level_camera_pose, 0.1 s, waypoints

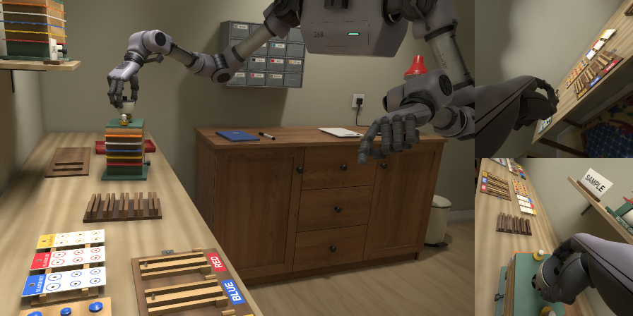R -357 160 1231, 0 100 -1, -43 -1 -90, 50, tips 15 14 124, 23 79 125, 5 80 125, -12 43 56, -28 40 50. L 284 175 645, -10 85 -51, 83 36 44, 0, tips 32 -78 94, 26 -110 121, 5 -40 64, -11 -38 59, -27 -36 54. Base. Camera 396, 1 26 97, 100 -5 0
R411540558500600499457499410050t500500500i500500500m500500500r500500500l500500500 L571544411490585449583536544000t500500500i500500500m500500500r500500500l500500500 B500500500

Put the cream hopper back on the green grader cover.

R411543557500600500458500409035t501516497i499491499m500490498l500499501 L571544412490585449583536544000i500501500m500500501
